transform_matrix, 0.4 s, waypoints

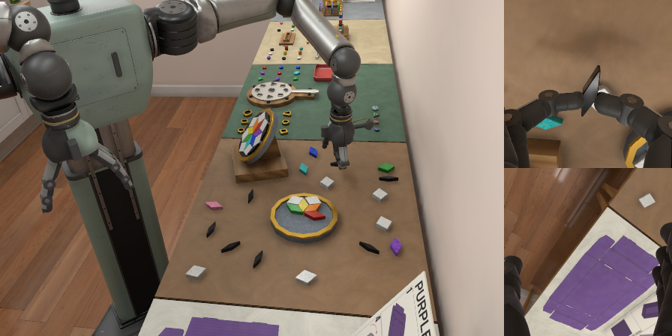R 397 -104 328, 0 0 -100, 0 100 0, 126, tips 0 -75 145, 23 74 147, 0 74 147, -23 74 147. L 306 579 60, -4 3 -100, 91 -42 -5, 8, tips 0 15 129, 23 -92 138, 0 -11 131, -23 -90 139. Base. Camera 1191 -153 851, -73 37 -57, 50 86 -8
right matrix: -1.000 0.001 -0.002 0.397 0.001 1.000 -0.001 -0.104 0.002 -0.001 -1.000 0.328; gripper: 0.126; thumb: 0.000 -0.075 0.145; index: 0.023 0.074 0.147; middle: 0.000 0.074 0.147; ring: -0.023 0.074 0.147
left matrix: 0.418 0.907 -0.041 0.306 0.908 -0.418 0.029 0.579 0.009 -0.049 -0.999 0.060; gripper: 0.008; thumb: 0.000 0.015 0.129; index: 0.023 -0.092 0.138; middle: 0.000 -0.011 0.131; ring: -0.023 -0.090 0.139
base: 0.000 0.000 0.000

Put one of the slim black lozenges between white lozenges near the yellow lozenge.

right matrix: -1.000 0.001 -0.002 0.398 0.001 1.000 -0.001 -0.104 0.002 -0.001 -1.000 0.328
left matrix: 0.429 0.901 -0.063 0.326 0.903 -0.427 0.037 0.483 0.006 -0.073 -0.997 0.058; gripper: 0.000; thumb: 0.000 0.014 0.127; index: 0.023 -0.091 0.138; middle: 0.000 -0.007 0.129; ring: -0.023 -0.086 0.140
base: 0.000 0.000 -0.001
